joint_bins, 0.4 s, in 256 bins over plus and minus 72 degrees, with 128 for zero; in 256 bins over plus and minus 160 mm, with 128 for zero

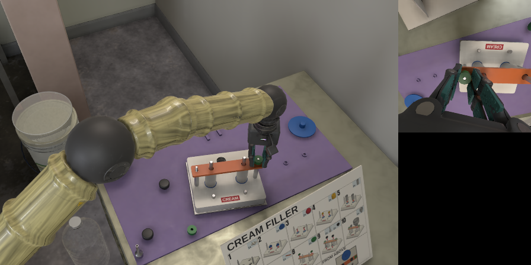R joints 129 10 1 65 -7 -63 136, 936 -344 147, 0 0 -100, -64 77 0, 24. Torso joints 520. Base. Camera 306 -736 1132, 45 45 -77, 71 -70 0

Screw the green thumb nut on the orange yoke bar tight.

128 128 128 129 128 129 129 79 128 128 128 128
